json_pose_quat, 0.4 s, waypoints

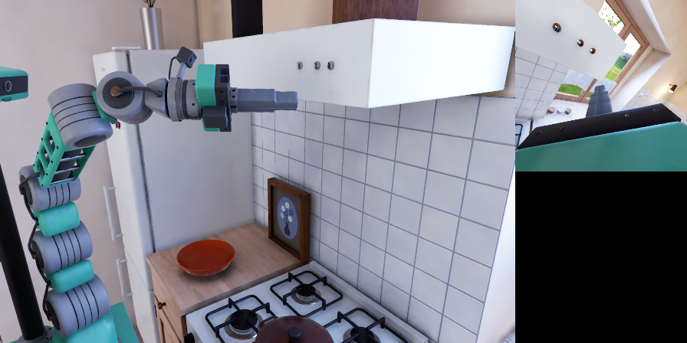R 412 -396 1661, 85 -52 -4, -34 -60 73, 0. Camera 68 -841 1724, 51 81 -31, 84 -54 -3
{"arm": {"position": [0.412, -0.396, 1.661], "rotation": [0.438, 0.714, 0.095, 0.538], "gripper": 0.000}}

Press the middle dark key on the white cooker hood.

{"arm": {"position": [0.420, -0.346, 1.702], "rotation": [0.421, 0.643, 0.225, 0.599]}}
